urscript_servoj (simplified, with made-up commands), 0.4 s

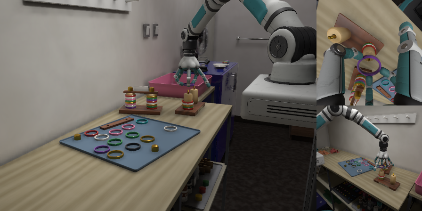R joints 40 45 80 0 54 -114, 544 -405 153, 0 0 -100, 27 96 0, 54, tips 0 -36 137, 101 -33 139, 20 28 135, -20 28 135, -104 -34 137. Torso joints 741. Base. Camera 36 965 443, 43 -86 -27, -89 -45 0
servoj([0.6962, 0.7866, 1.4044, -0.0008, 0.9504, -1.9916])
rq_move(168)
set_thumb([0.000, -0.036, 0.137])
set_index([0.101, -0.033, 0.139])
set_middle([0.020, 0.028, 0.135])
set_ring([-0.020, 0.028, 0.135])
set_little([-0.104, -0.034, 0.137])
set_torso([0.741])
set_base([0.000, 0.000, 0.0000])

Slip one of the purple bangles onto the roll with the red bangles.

servoj([0.6980, 0.8044, 1.4011, -0.0051, 0.9312, -1.9904])
rq_move(192)
set_thumb([0.000, -0.033, 0.136])
set_index([0.102, -0.033, 0.138])
set_middle([0.018, 0.025, 0.134])
set_ring([-0.018, 0.026, 0.134])
set_little([-0.107, -0.035, 0.135])
set_base([0.000, 0.000, 0.0001])
